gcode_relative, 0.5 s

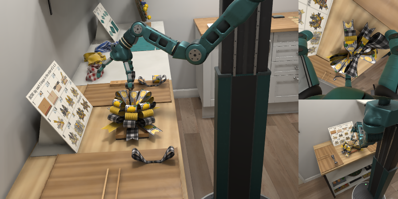R -74 -557 1062, 1 -17 -99, -3 99 -17, 148, tips 0 -95 144, 84 49 144, -85 49 144. Base. Camera 1385 -355 1633, -90 -5 -42, -2 100 -7

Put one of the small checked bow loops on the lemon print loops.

M100 (base) 16.9 0.0 -0.1
